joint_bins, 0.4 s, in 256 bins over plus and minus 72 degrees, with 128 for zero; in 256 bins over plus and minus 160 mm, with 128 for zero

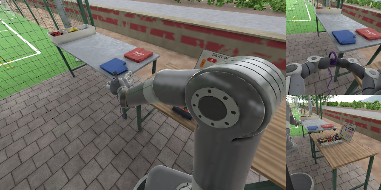R joints -33 16 21 121 29 -35 78, 517 530 1073, 67 67 -31, 71 -70 3, 7, tips 0 -17 157, 30 125 157, 0 14 160, -30 119 162. Torso joints 668. Base. Head 17 46. Camera 17 181 1539, 67 21 -72, 30 -96 0

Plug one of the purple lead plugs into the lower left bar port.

128 128 128 128 128 127 128 0 128 128 128 128 128 128 128 128 128 128 128 128 146 128 128 128 128 128
